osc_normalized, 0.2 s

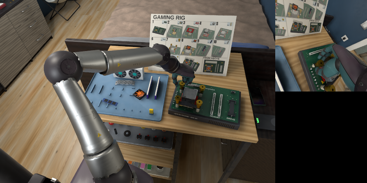R 557 -113 108, 0 0 -100, 63 -78 0, 29, tips 15 25 124, 24 69 126, 6 69 125, -10 40 62, -21 39 56. Base. Camera -109 -193 774, 62 28 -73, 33 -94 -8

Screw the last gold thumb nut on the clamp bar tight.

[0.001, -0.001, -0.006, 0.005, -0.002, 0.404, 0.40, 0.000, 0.000, 0.000, 0.000, 0.000, 0.000, 0.000, 0.000, 0.000, 0.000, 0.003, 0.011, -0.003, -0.002, 0.008, 0.000, 0.000, 0.000]
